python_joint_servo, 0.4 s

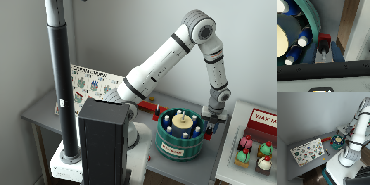R joints 58 39 118 0 23 -55, 305 -390 911, 0 0 -100, -5 -100 0, 35. Torso joints 599. Base. Camera -750 -181 1852, 80 11 -59, 18 -98 6
arm.servo_j([1.010, 0.672, 2.060, -0.001, 0.409, -0.960])
arm.gripper.move(0.035)
torso.move(0.599)
base.move(0.000, 0.000, 0.000)

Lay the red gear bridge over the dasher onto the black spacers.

arm.servo_j([1.010, 0.622, 2.066, -0.001, 0.451, -0.960])
